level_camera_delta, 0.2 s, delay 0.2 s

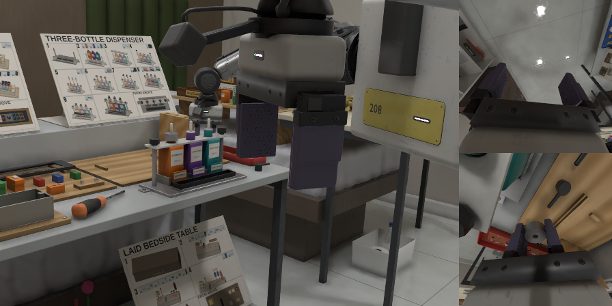R -60 318 1519, -1 100 0, -100 -1 0, 33. L 50 106 444, 0 100 0, -38 0 93, 94. Base. Camera 400, 1 23 97, 100 -4 0

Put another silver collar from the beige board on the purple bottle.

R483410422501401500467 L500500500 B500500500
